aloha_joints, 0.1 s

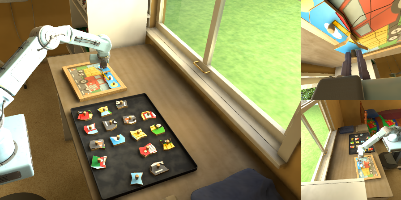R joints -45 61 -27 62 34 58 98, 643 437 849, 14 37 -92, -95 32 -2, 13. Torso joints 468. Base. Camera 254 -912 1689, 37 70 -61, 91 -41 7
[-0.790, 1.071, -0.466, 1.076, 0.598, 1.012, 1.717, 0.18, 0.468, 0.000, 0.000, 0.000]

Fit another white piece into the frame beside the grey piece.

[-0.816, 1.189, -0.529, 0.843, 0.571, 1.084, 1.908, 0.13, 0.468, 0.000, 0.000, 0.000]
